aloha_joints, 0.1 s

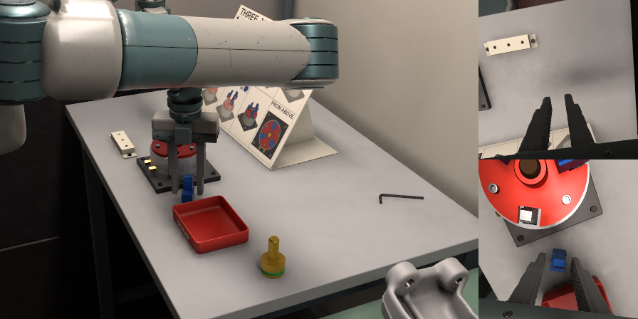R joints 81 9 -111 104 -105 71 -129, 482 36 31, 0 -1 -100, 74 -67 1, 42. L joints 75 56 -80 94 81 -88 23, 621 405 145, 0 0 -100, 24 97 0, 22. Torso joints 834. Base. Camera -137 -960 735, 53 70 -48, 80 -60 1
[1.306, 0.983, -1.397, 1.635, 1.417, -1.528, 0.404, 0.17, 1.418, 0.165, -1.942, 1.808, -1.830, 1.234, -2.259, 0.32, 0.834, 0.000, 0.000, 0.000]

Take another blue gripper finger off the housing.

[1.306, 0.984, -1.397, 1.635, 1.417, -1.528, 0.404, 0.17, 1.476, 0.174, -1.889, 1.842, -1.759, 1.275, -2.213, 0.32, 0.834, 0.000, 0.000, 0.000]
